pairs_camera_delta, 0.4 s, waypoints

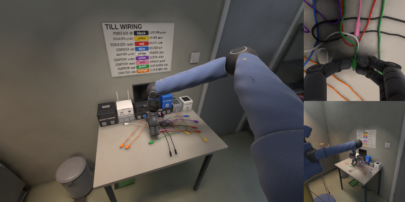R 1 236 912, -4 85 52, 31 50 -81, 10, tips 0 -18 158, 15 14 160, -15 14 160. Base. Head -17 32. Camera 1500, 0 -84 -54

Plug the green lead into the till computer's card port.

position x=+0 y=+0 z=+0 grip=-10 thumb thumb_x=+0 thumb_y=+3 thumb_z=-1 index index_x=+0 index_y=-4 index_z=+0 middle middle_x=+0 middle_y=-4 middle_z=+0 | base forward=+0 left=+0 turn_left=+0.0
